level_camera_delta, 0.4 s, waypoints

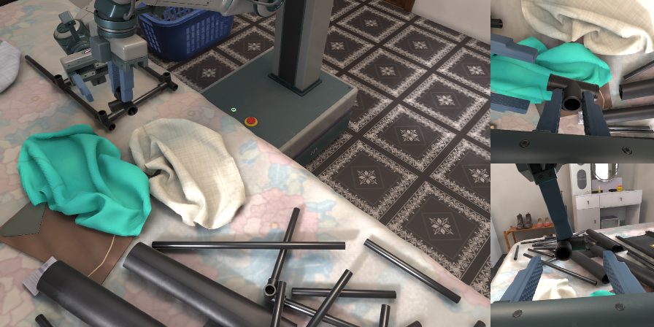R -281 513 618, 56 0 -83, -83 0 -56, 72. L -235 483 572, -14 98 -14, 71 0 -70, 23. Camera 744, 0 78 63, 100 0 0

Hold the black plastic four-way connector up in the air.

R516500479 L500500500500499500478
